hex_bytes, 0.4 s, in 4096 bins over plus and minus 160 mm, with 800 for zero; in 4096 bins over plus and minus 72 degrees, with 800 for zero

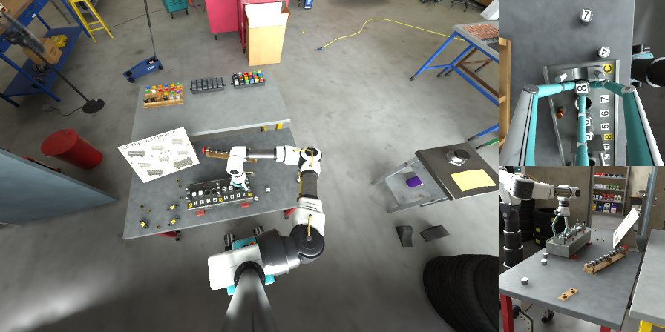R -48 1016 381, 8 100 2, -42 5 -91, 26, tips 0 -22 199, 19 11 199, -12 7 198. Base. Camera 1144, 0 89 46, 100 0 0

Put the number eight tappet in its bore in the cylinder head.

8027F8755800800800D1B80075F8138BC87F83277185C827800800800
